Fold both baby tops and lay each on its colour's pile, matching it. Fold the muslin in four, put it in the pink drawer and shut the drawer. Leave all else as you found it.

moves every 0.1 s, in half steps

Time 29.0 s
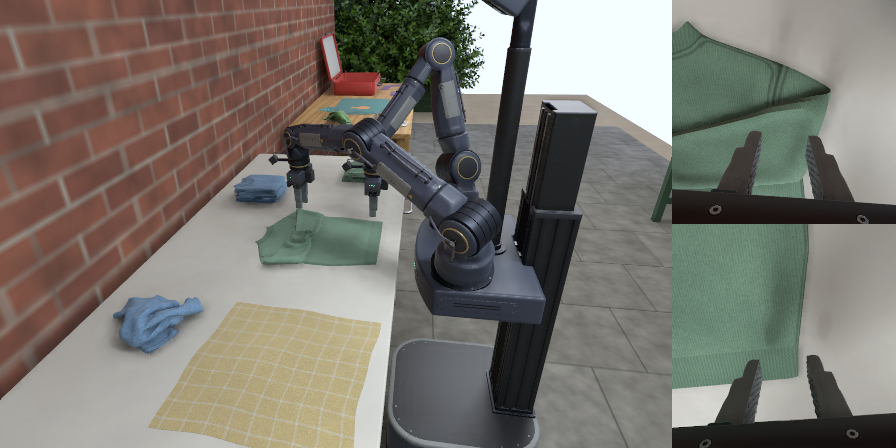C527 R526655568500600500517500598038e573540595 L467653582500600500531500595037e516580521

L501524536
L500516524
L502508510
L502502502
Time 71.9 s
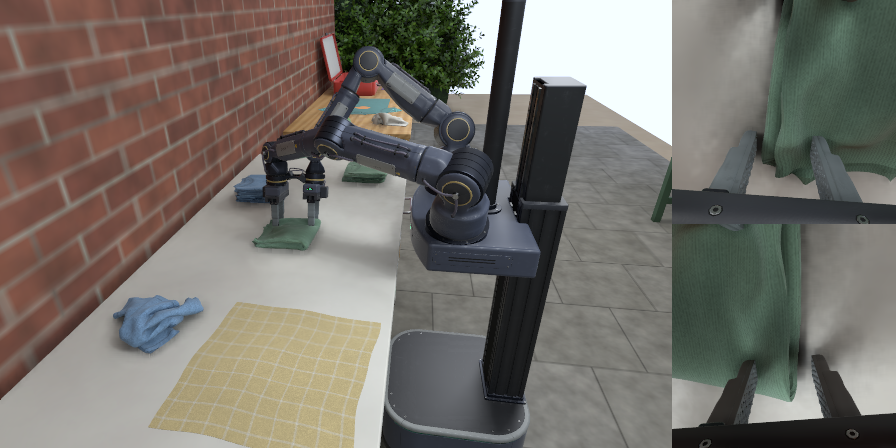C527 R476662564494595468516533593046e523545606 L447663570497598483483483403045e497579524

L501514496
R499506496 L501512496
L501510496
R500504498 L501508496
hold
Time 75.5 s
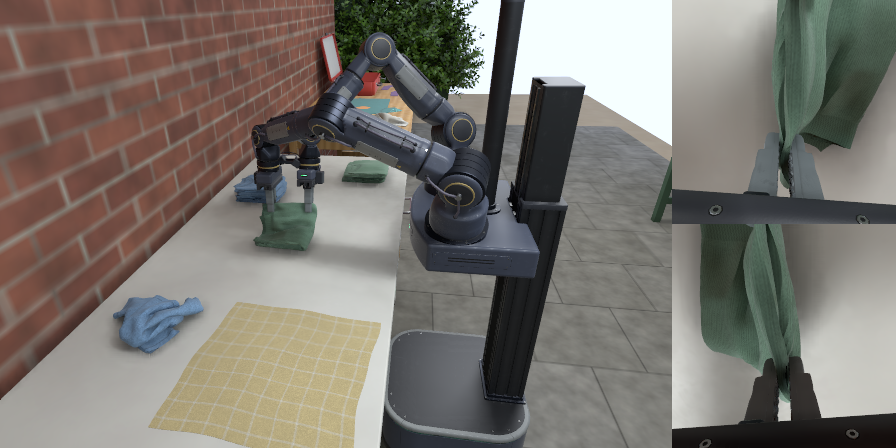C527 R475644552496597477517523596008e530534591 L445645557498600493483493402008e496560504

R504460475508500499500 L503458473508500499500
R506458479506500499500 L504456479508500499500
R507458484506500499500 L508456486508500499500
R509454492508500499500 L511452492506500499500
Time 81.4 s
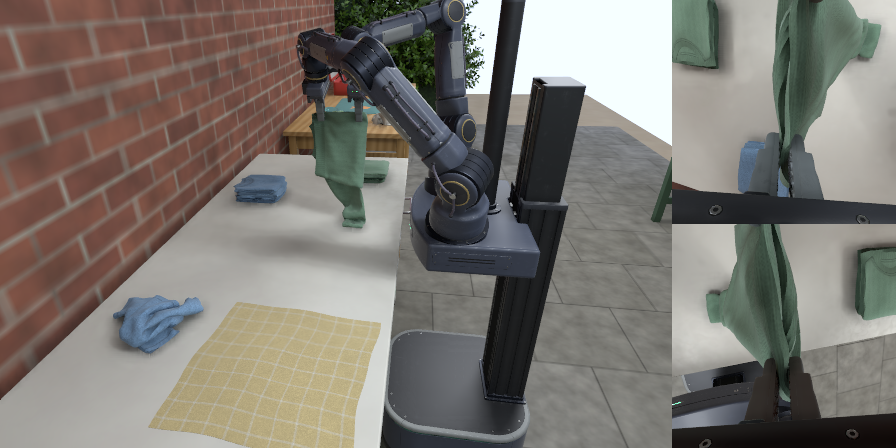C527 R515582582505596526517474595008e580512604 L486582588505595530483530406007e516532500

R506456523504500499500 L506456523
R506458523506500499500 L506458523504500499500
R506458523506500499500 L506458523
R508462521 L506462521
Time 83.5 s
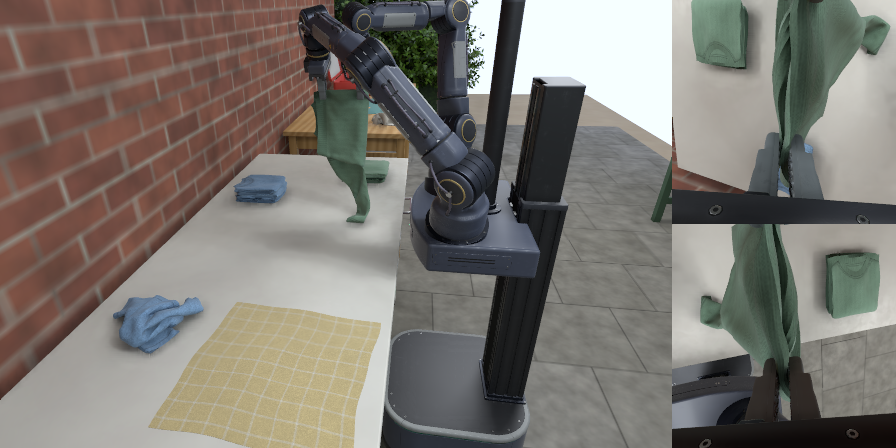C527 R516567592505595530516469594008e584512607 L488567597506594533484533407007e518533510

B500502500
B500511500
B499523500
R501498492 B498536500
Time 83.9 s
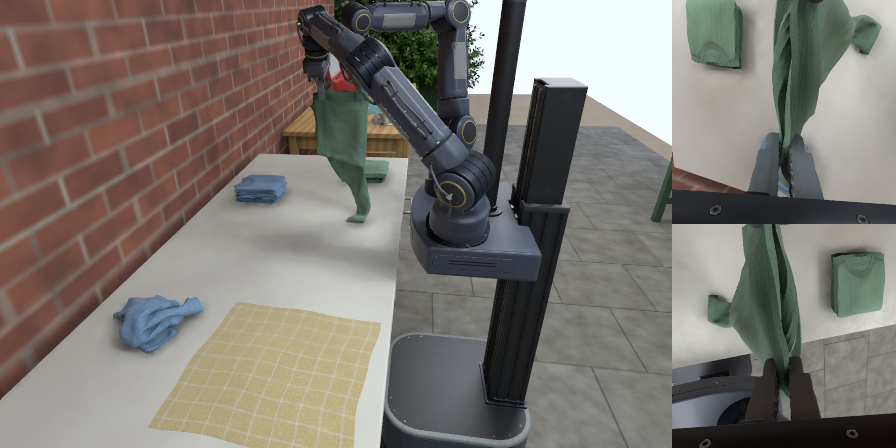C527 R516567588505595530516470594008e583512603 L487568593506594533483533407007e518533505

B498547500
B498555499
B498561499
B498564500
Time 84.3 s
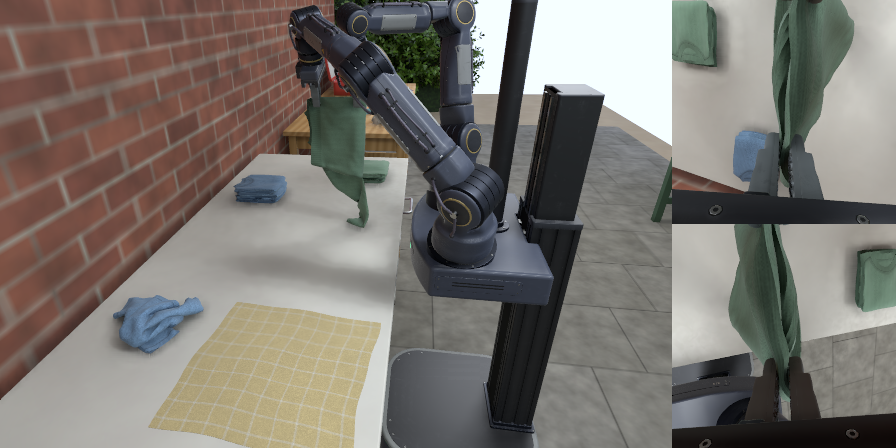C527 R512567562505595530517469594008e580512580 L484567567506594533483533407007e515533483

B497564500
B497562500
B498556500
B499547500
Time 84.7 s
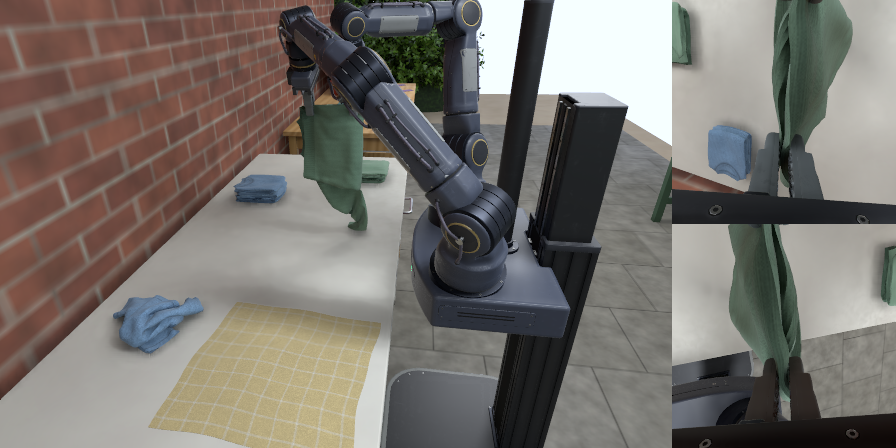C527 R509567536505595531516469594008e577512555 L480567542506594533483534407007e511533458

B499537500
B499523500
B499510500
hold
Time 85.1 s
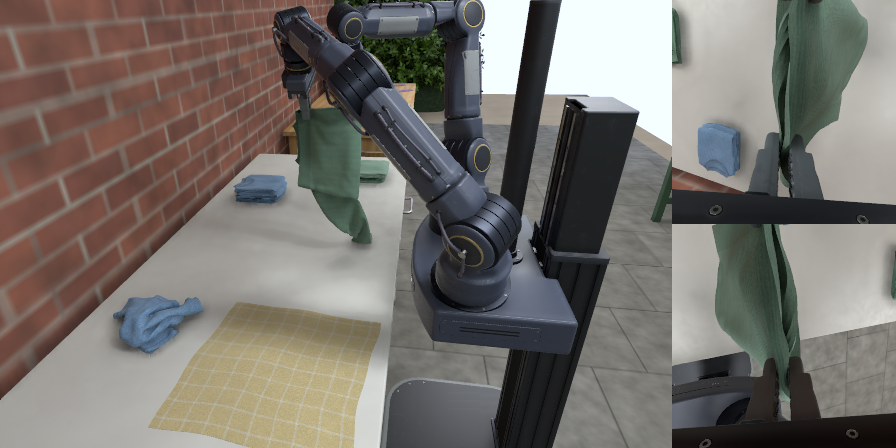C527 R508567528505595531516469594008e576512544 L479567533506594533483534407007e510533447

hold
hold
hold
R503498495
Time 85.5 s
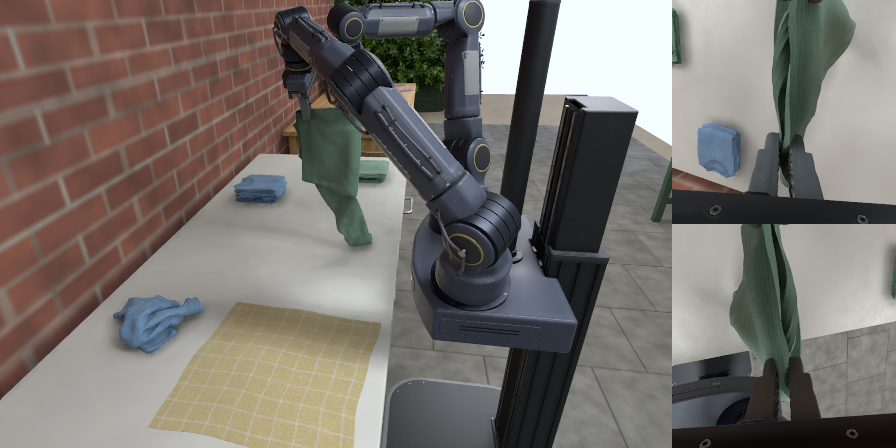C527 R508567528505595530517469594008e576512544 L479567534506594533483533407007e510533447

hold
hold
hold
hold
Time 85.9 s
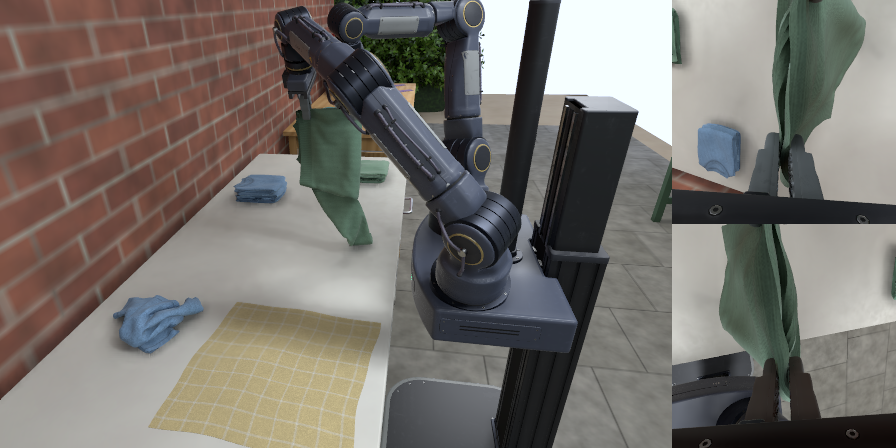C527 R508567528505595530517469594008e576512544 L479567534506594533483533407007e510533447

hold
hold
hold
hold
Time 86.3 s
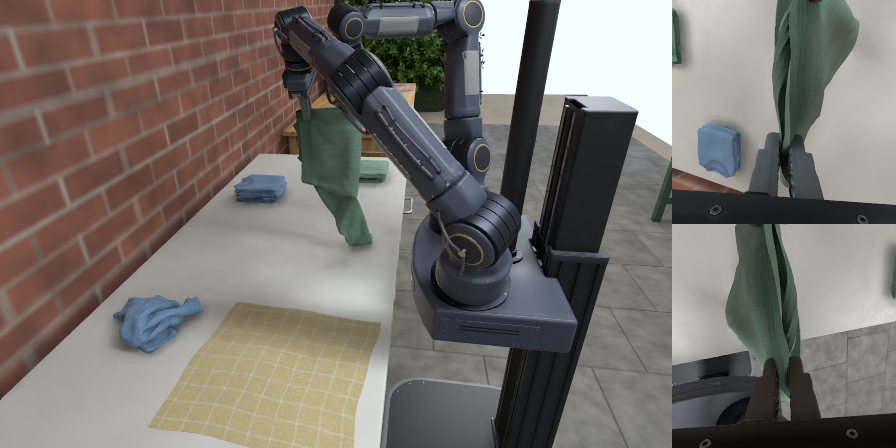C527 R508567528505595530517469594008e576512544 L479567534506594533483533407007e510533447

hold
hold
hold
hold
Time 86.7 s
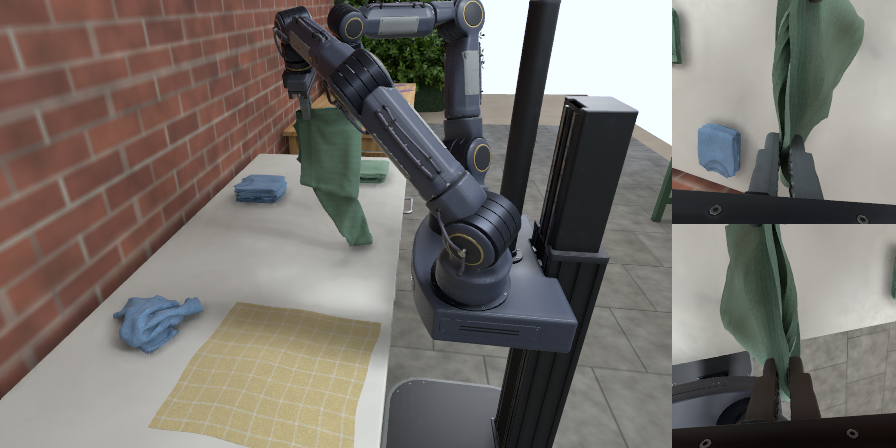C527 R508567528505595530517469594008e576512544 L479567534506594533483533407007e510533447

hold
hold
hold
hold
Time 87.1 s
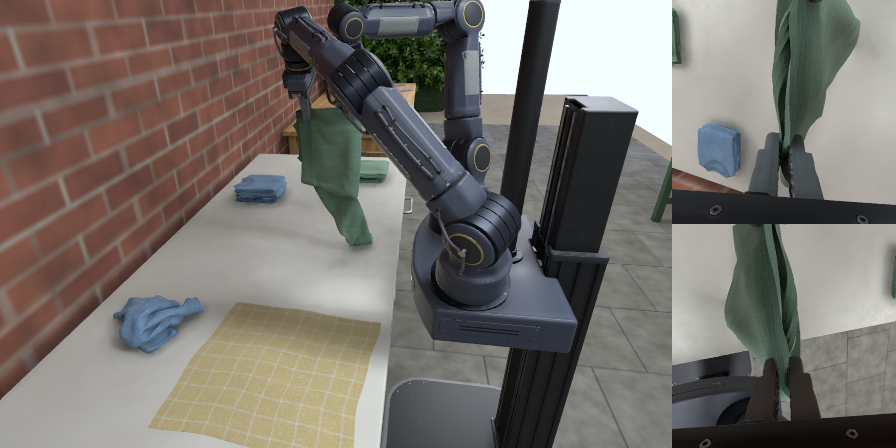C527 R508567528505595530517469594008e576512544 L479567534506594533483533407007e510533447

hold
hold
hold
hold
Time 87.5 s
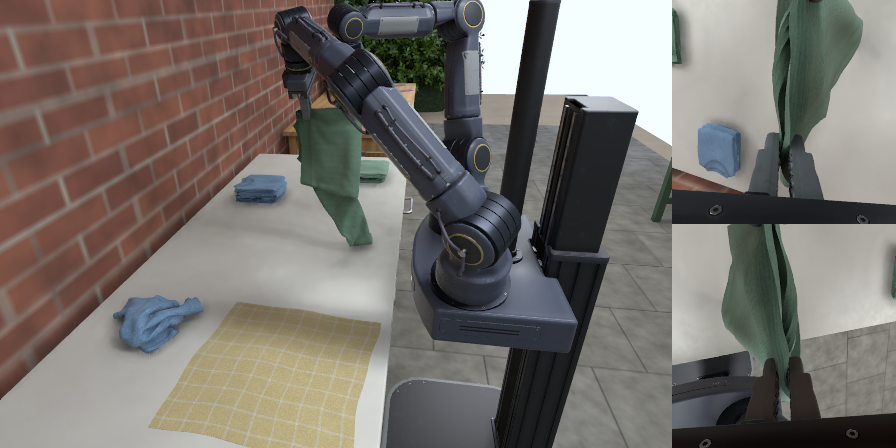C527 R508567528505595530517469594008e576512544 L479567534506594533483533407007e510533447

hold
hold
hold
hold
hold
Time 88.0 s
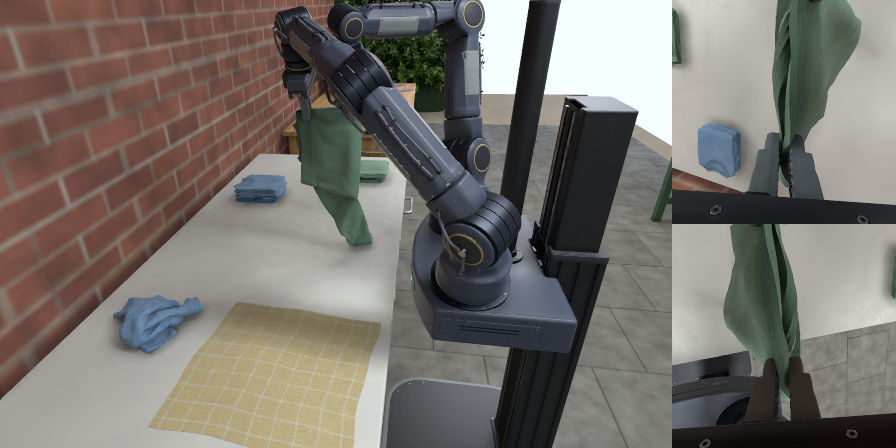C527 R508567528505595530517469594008e576512544 L479567534506594533483533407007e510533447

hold
hold
hold
R494506499 L494506499
R486516501500500500500 L484514499
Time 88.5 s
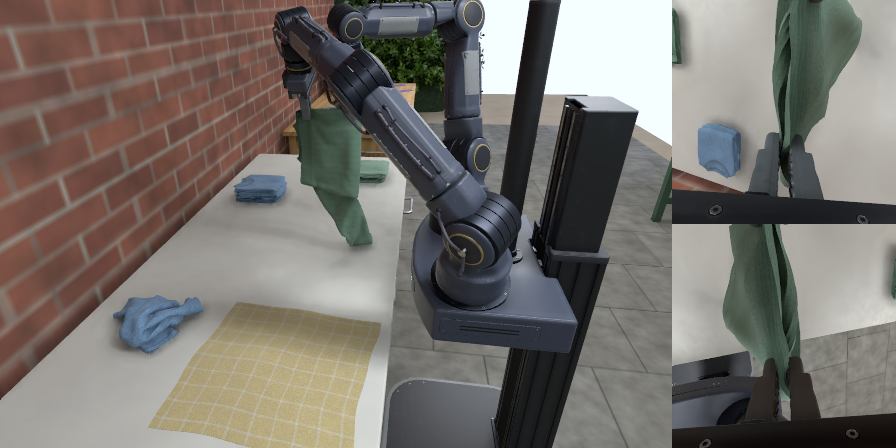C527 R508567528505595530516469594008e575512544 L479567534506594533483533407007e509533447

R476524502 L474524501
R470530503498500500500 L470530502
R468534502 L470534502
R470534502 L470534502
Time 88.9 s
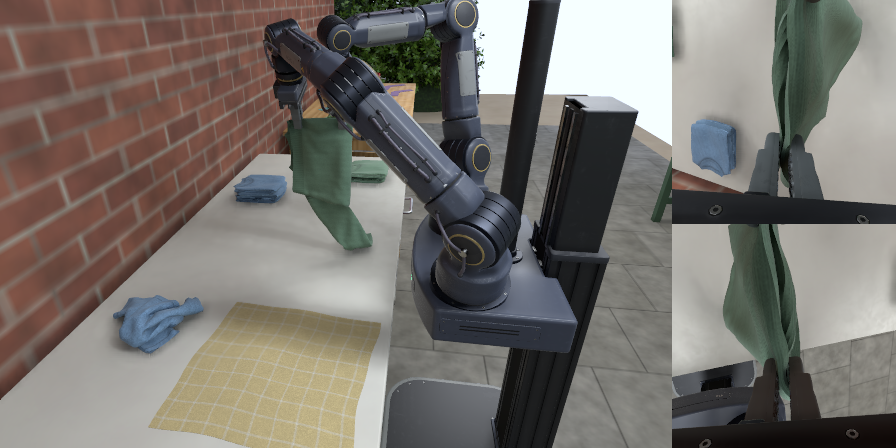C527 R501574529506595529516470594008e570512541 L472574535506594533483533407007e506537449

R472534501498500502500 L470534502
R472536501 L470536502502500500500
R472538501498500500500 L471536499
R471538499498500500500 L471538499
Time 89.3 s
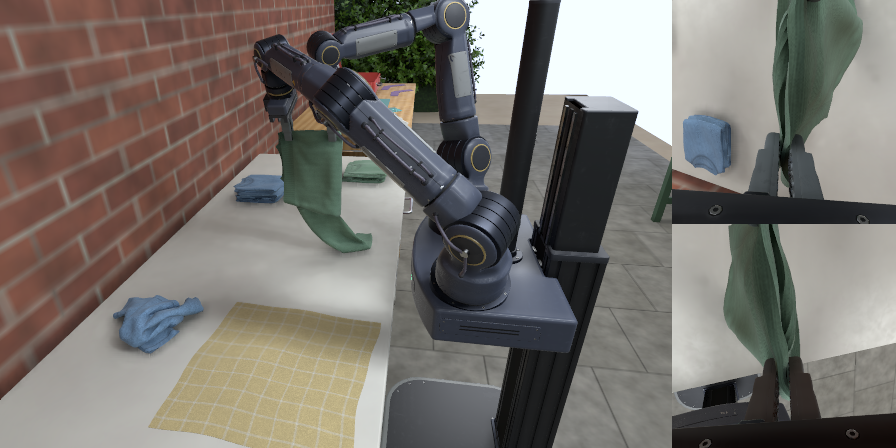C527 R495581530505596528517471594008e564513539 L466581535506594533483534407007e503541450

R472538501 L471538499
R474538501496500503500 L474538501
R476540500 L473538499
R475538498498500500500 L475538498
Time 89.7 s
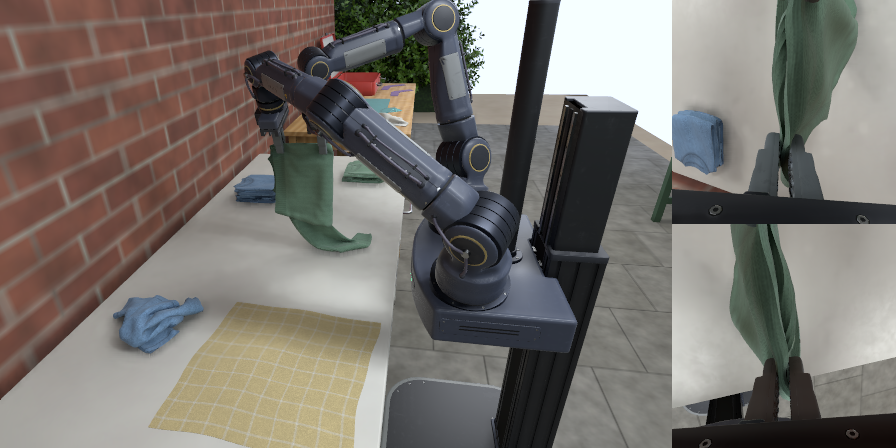C527 R488591530504597526517474595008e558514537 L459591535506594533483534407007e499546451

R475540498498500500500 L475540498
R477538498496500501500 L477540498
R481540497 L479540496
R483542495496498503500 L482542493
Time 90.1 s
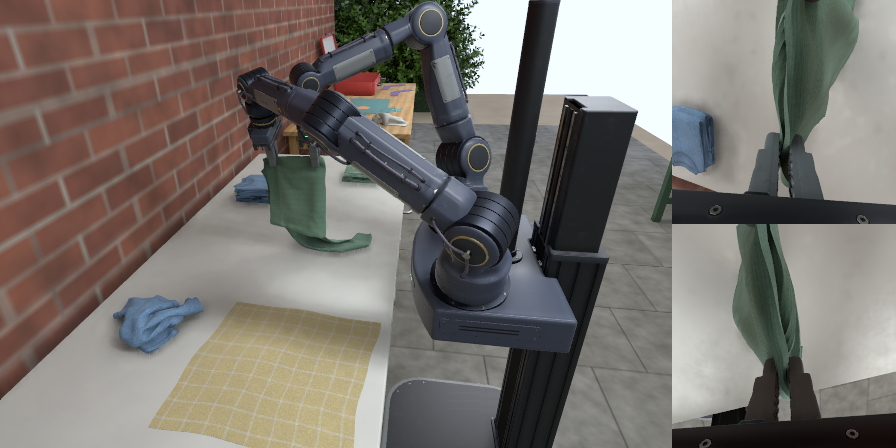C527 R483600530505597524517476596008e552516535 L454600535506594533483534407007e497551452

R486544490 L486544490
R489544486496500501500 L490544488
R490542479496500501500 L490542479
R489540476496500501500 L489538474
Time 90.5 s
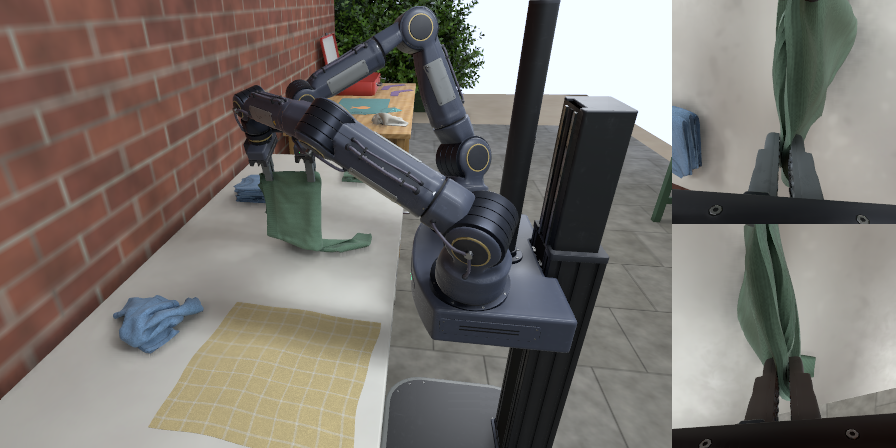C527 R480610528504598521517479596008e546518533 L451610533506594533483534407007e494553449

R493538471496500501500 L491536471
R492536469496500501500 L493536471
R494536469496500501500 L494536469
R494536469494500501500 L494536467
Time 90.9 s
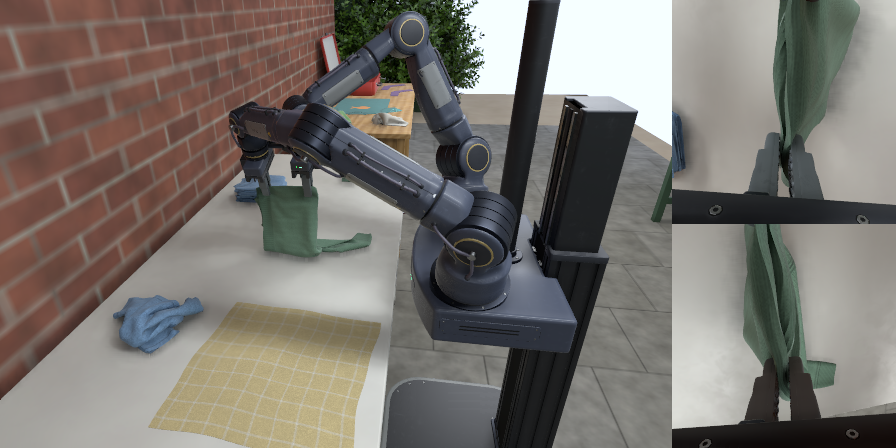C527 R478618521504598518517481597008e540520530 L449618526506594533483534407007e491554444

R496536468494500503500 L496536468502500500500
R496536468494500503500 L497534470
R496534466494500501500 L496534468502500500500
R496534466492500501500 L496534466
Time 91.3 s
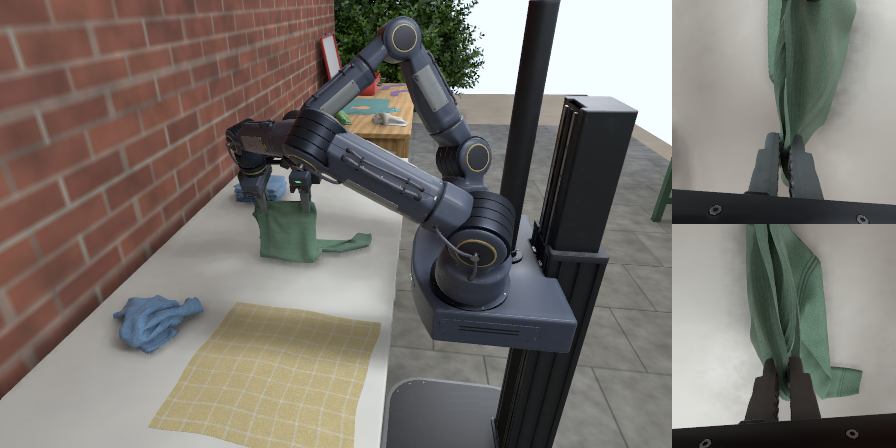C527 R477625515502599515517485597008e536523528 L448625521506594534484535408007e489555437

R496534466492500501500 L495534464502500500500
R498534466492500501500 L496532466
R496534466494500501500 L496532466502500500500
R496532466494500501500 L496532466
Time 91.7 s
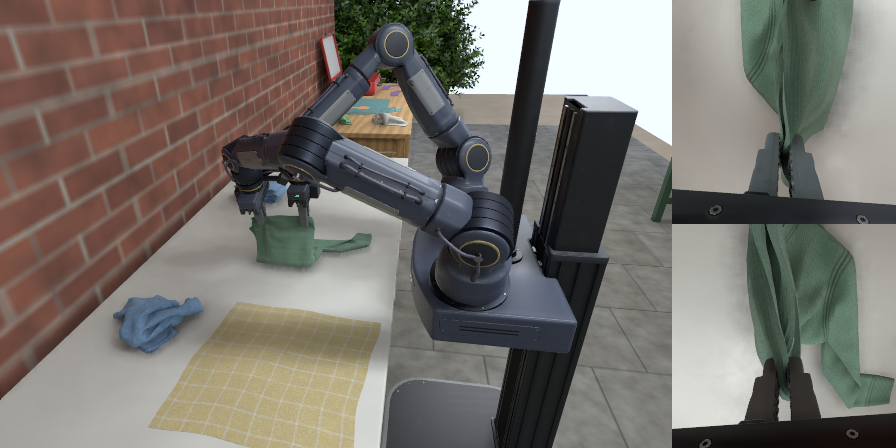C527 R475634507502600509517491598008e531526525 L446634513507593536484536408007e488557431

R495532464492500501500 L495534464504500501500
R496532466492500501500 L496532466
R496532466494500501500 L495532464502500500500
R496530466494500503500 L496532466502500500500
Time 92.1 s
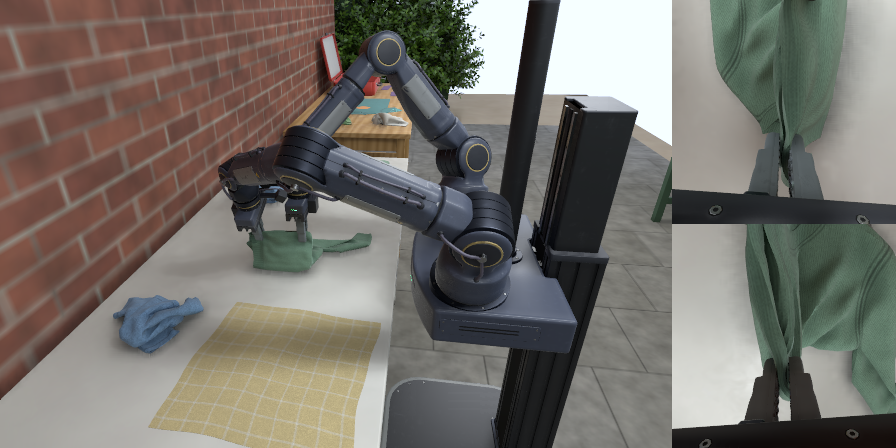C527 R474641500501600504517495598008e526530522 L445641505506593537484538409007e486559425

R495530464492500503500 L495532464
R497532464492500501500 L495532464504500499500
R495532464494500501500 L495532464
R495530464494500501500 L496530466
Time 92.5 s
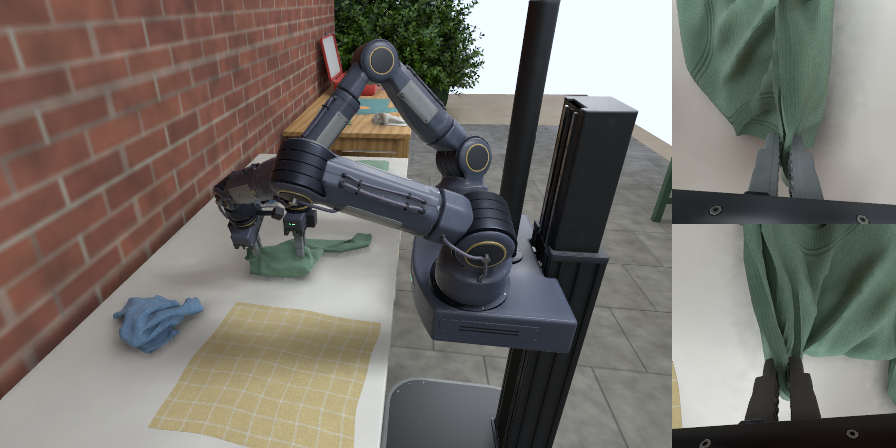C527 R473647494500600500517500599008e522534519 L444647498507592539484540410007e485563419

R495530464492500501500 L495530464502500500500
R496528466492500501500 L495530464504500499500
R496526468494500501500 L496528468
R497522470494500501500 L497522472
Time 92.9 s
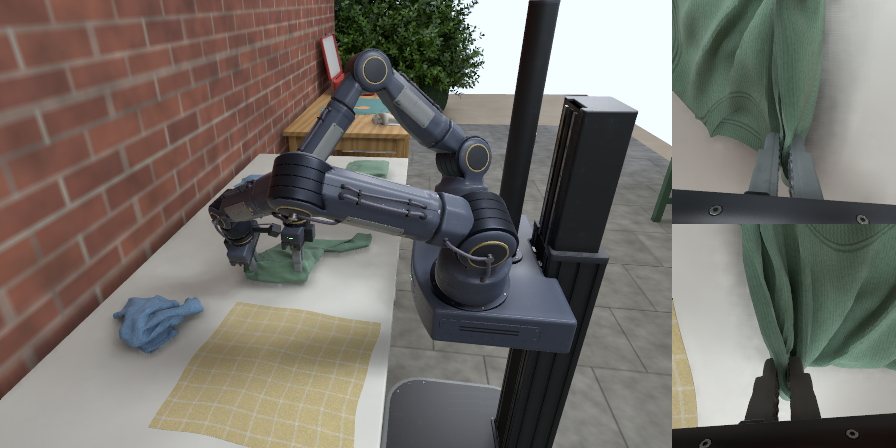C527 R471655485500600496517504598008e518538516 L442655490507591541484542410007e484566413

R498516478 L498516478
R499510486 L499510486502500500500
R501504492498500502500 L501504494
R502500498
